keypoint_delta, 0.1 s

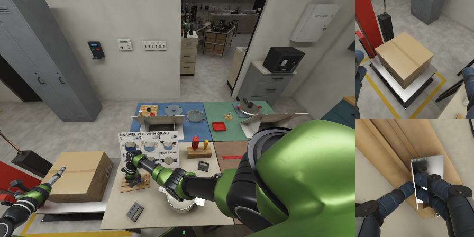R -282 925 310, 0 100 0, 35 0 94, 0, tips 0 -8 145, 12 6 146, -12 7 146. L -579 583 195, -59 53 61, 71 0 70, 126, tips 0 75 145, 12 -74 147, -12 -74 147. Base. Camera 1848, 0 71 71, 100 0 0

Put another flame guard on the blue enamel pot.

R496500504495500501504500496t500508497i500494498m500493497 L500500500 B500500500
